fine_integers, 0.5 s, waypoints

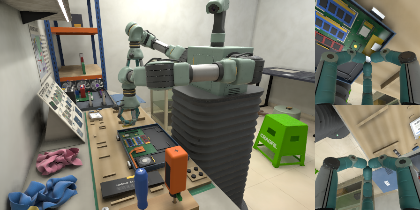R 349 -290 275, 0 0 -100, 50 -86 0, 5, tips 0 -10 133, 9 5 133, -9 6 133. L 448 -81 71, 0 2 -100, 89 -46 0, 12, tips 0 15 132, 11 -6 132, -12 -7 133. Base. Camera 657 737 467, -37 -87 -33, -92 40 0
34862,-29012,27549,-30316,-8200,25,490,0,-1014,13305,915,528,13292,-894,578,13316,44775,-8091,7116,-26745,-16239,-177,1173,0,1510,13243,1095,-599,13179,-1209,-709,13280,0,0,0

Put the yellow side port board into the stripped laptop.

34916,-28981,27547,-30331,-8205,34,526,0,-1009,13311,907,519,13296,-908,506,13290,43192,-9353,4439,-27246,-15640,41,0,0,1194,13016,795,-491,12978,-703,-312,12874,-2,-3,-1
